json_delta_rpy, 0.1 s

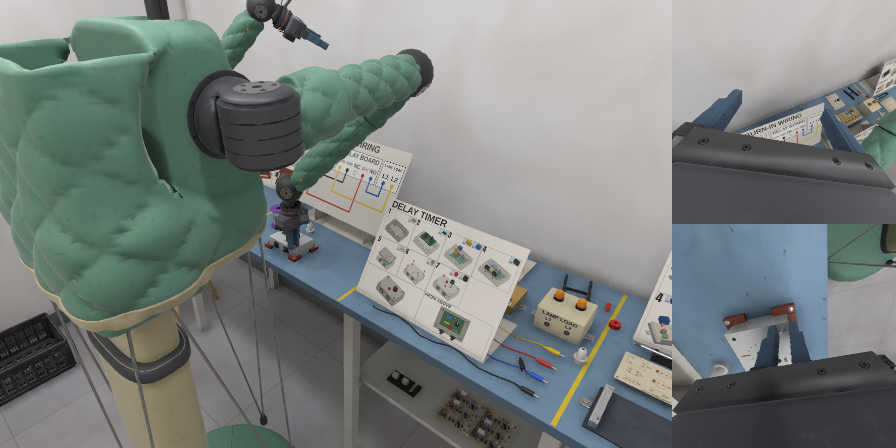R 467 142 54, 0 0 -100, -100 0 0, 16. L 728 245 656, 74 -45 -51, -56 -82 -9, 110. Base. Camera -373 -815 840, 65 59 -49, 67 -74 -1

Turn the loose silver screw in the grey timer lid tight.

{"right": {"position": {"x": 0.3, "y": 0.5, "z": -0.2}, "rotation": {"roll": 0.0, "pitch": 0.0, "yaw": 1.2}, "grip": 0.00}, "left": {"position": {"x": 0.2, "y": 0.4, "z": -0.1}}}
